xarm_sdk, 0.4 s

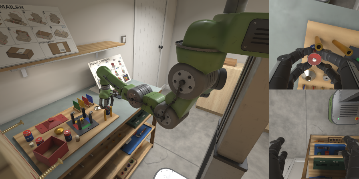R 164 -464 89, 0 0 -100, 0 100 0, 126, tips 18 -74 147, 18 74 147, -18 74 147, -18 -74 147. L 590 66 69, 0 0 -100, -13 99 0, 6, tips 19 12 145, 18 -11 145, -18 -12 145, -18 13 146. Base. Camera 24 626 635, 46 -75 -48, -84 -54 3
right.set_servo_cartesian([163.7, -463.6, 89.1, -179.9, 0.2, -179.9])
right.set_gripper_position(850)
right.move_thumb(18.4, -73.8, 146.7)
right.move_index(18.4, 73.7, 146.7)
right.move_middle(-18.4, 73.7, 146.7)
right.move_ring(-18.4, -73.7, 146.7)
left.set_servo_cartesian([589.7, 66.2, 69.4, -179.9, -0.2, -172.6])
left.set_gripper_position(42)
left.move_thumb(18.9, 11.5, 144.9)
left.move_index(18.4, -10.8, 145.1)
left.move_middle(-18.4, -11.9, 145.4)
left.move_ring(-18.4, 13.0, 145.9)
base.move(0.0, 0.0, 0.0)

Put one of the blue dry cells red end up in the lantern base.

left.set_servo_cartesian([589.0, 67.0, 122.7, -179.9, -0.1, -172.6])
left.set_gripper_position(0)
left.move_thumb(18.6, 6.2, 142.6)
left.move_index(18.4, -1.2, 141.2)
left.move_middle(-18.4, -1.4, 140.8)
left.move_ring(-18.4, 1.1, 141.0)
